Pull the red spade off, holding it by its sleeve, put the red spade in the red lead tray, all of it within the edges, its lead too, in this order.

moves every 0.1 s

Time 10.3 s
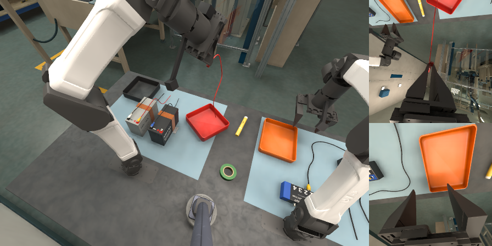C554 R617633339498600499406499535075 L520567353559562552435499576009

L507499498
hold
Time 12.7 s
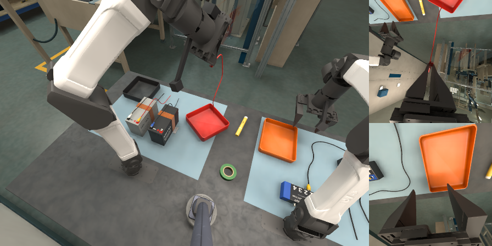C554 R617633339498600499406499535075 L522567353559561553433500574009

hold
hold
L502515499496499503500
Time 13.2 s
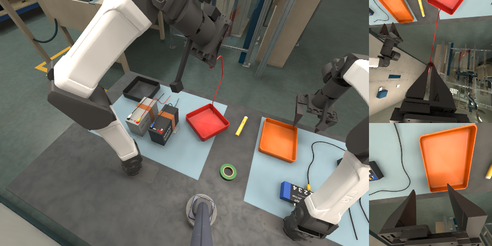C554 R617633339498600499406499535075 L522570353557564552433499574009

L505567503489499511500
L507570504489499509500
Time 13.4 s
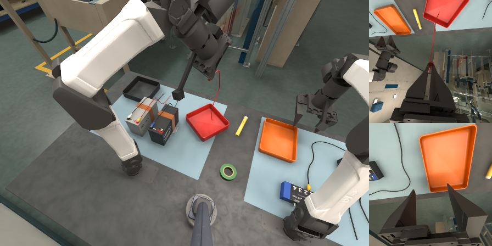C554 R617633339498600499406499535075 L522582353550573548433497574009

L508566507490499506500
L509563509492499503500
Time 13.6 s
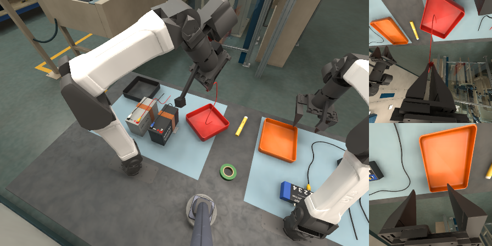C554 R617633339498600499406499535075 L522593354544579544433496574009

L509562510492499502500
L509564510492499502500
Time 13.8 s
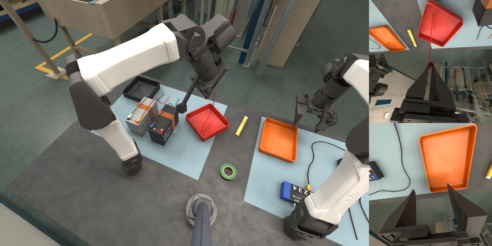C554 R617633339498600499406499535075 L522603354540582540433497574009

L508566511492499503500
L506569512492500504500
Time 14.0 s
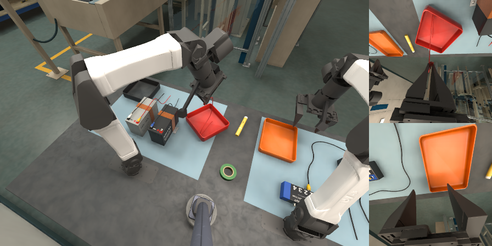C554 R617633339498600499406499535075 L522612355538585537432498573009

L504574514491500506500
L500578516491501507500
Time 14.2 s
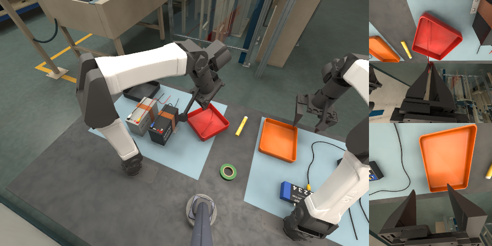C554 R617633339498600499406499535075 L521622357534588533432499573009

L497578517491501508500
L495574517491502508500
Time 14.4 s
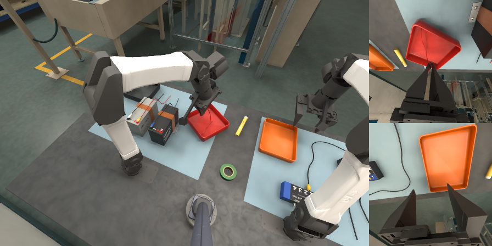C554 R617633339498600499406499535075 L520633358529591529431499572009

L495568517491502507500
L496561515491502507500
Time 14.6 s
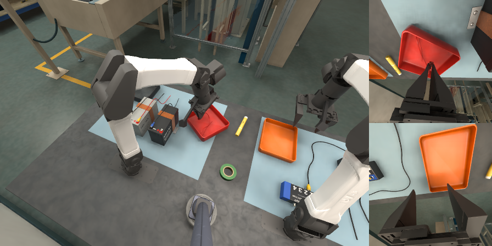C554 R617633339498600499406499535075 L519643361524594525431499572009

L496553513491502507500
L497544509490502508500
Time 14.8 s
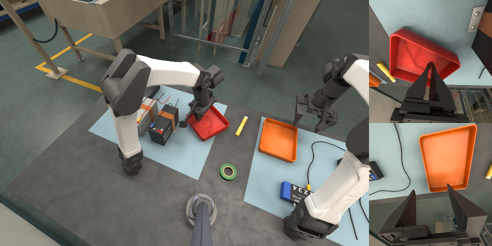C554 R617633339498600499406499535075 L518650362520596521431499572009

L497535506490502508500
L499524504492502506500
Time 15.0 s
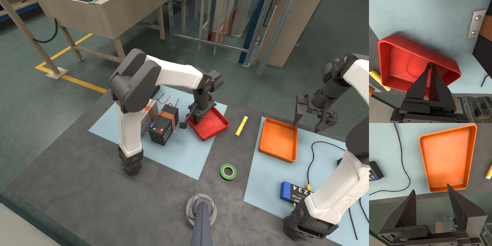C554 R617633339498600499406499535075 L516656362515598516431499573009

hold
hold
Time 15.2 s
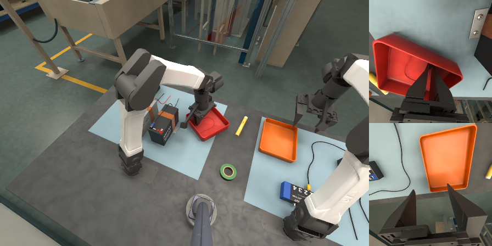C554 R617633339498600499406499535075 L517657363514598514431499573009

hold
L501502503499501501512
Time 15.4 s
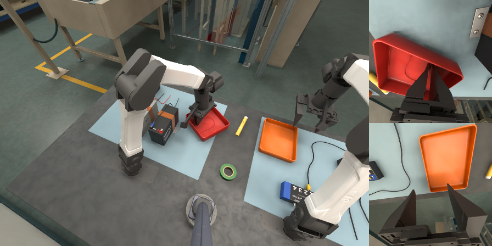C554 R617633339498600499406499535075 L517657363514598514432500573009

hold
hold
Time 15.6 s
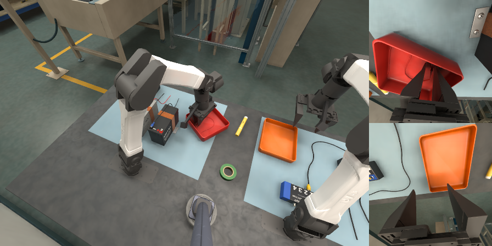C554 R617633339498600499406499535075 L517657363514598514432499573021

hold
L501499503
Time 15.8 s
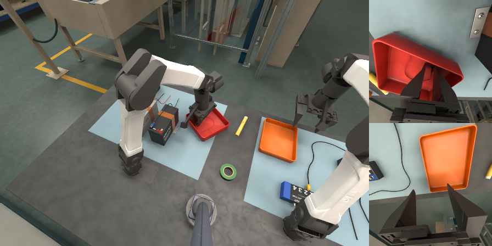C554 R617633339498600499406499535075 L517657363514598514432499573021

L501491503
L501479503
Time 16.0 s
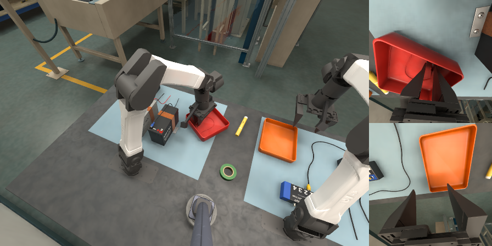C554 R617633339498600499406499535075 L517656363514598514432499573021

L500462502
L499446502499501500540
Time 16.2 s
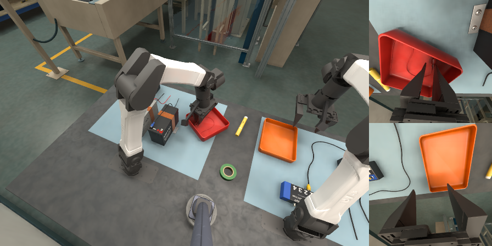C554 R617633339498600499406499535075 L518653364514598514432499573021

L497433501499501500540
L495426499499501500540
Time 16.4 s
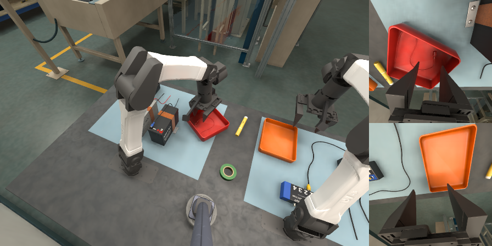C554 R617633339498600499406499535075 L519645365515598514432500573062

L493426497499501500524
L490434495498501501500
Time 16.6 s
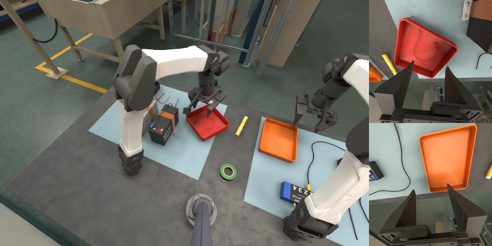C554 R617633339498600499406499535075 L520635366516597516432500573075

L488453493
L486471492
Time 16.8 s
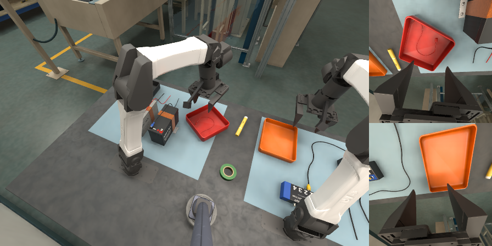C554 R617633339498600499406499535075 L520629366516597516432500573075

L487484492
hold
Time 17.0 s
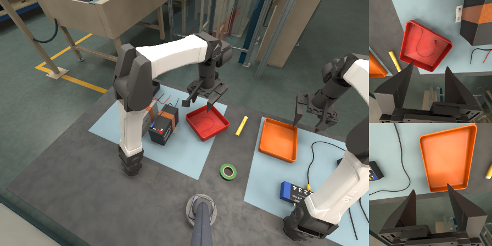C554 R617633339498600499406499535075 L518628364514598513432499573075

hold
hold
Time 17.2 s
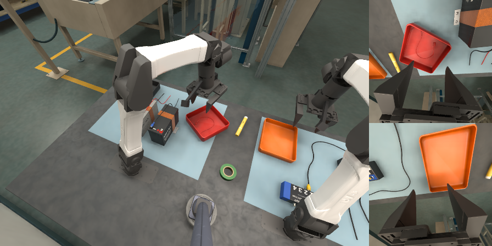C554 R617633339498600499406499535075 L517628364512598513432499573075

hold
hold
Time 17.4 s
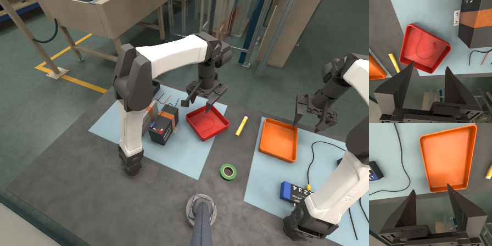C554 R617633339498600499406499535075 L517628364512598512432499573075

hold
hold
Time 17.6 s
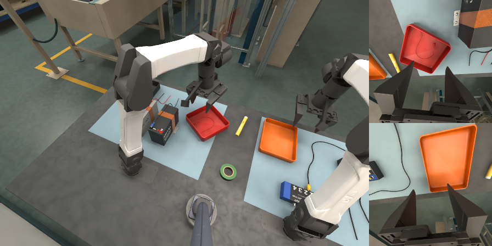C554 R617633339498600499406499535075 L517628364512598512432499573075

hold
hold
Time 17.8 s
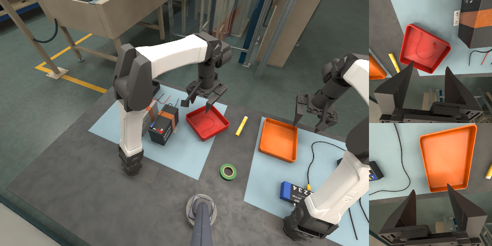C554 R617633339498600499406499535075 L517628364512598512432499573075

hold
hold
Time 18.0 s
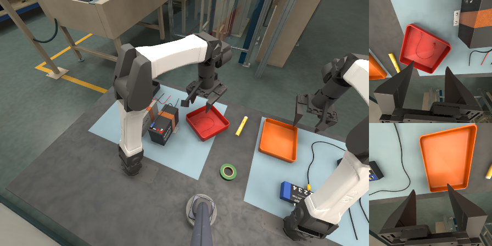C554 R617633339498600499406499535075 L517628364512598512432499573075

done
